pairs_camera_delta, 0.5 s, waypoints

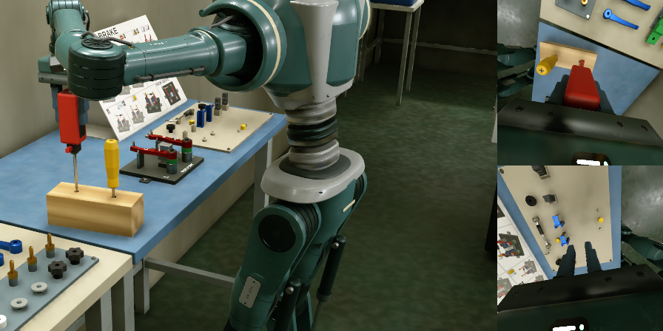R -75 -248 2090, -4 92 39, 93 18 -32, 19. L -360 -99 1490, -4 92 39, -97 -13 22, 42. Base. Camera 734, 4 -92 -39

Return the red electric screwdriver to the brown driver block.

R: position x=+0 y=+0 z=+0 | L: position x=-1 y=+9 z=+4 grip=-10 | base forward=+0 left=+0 turn_left=+0.0
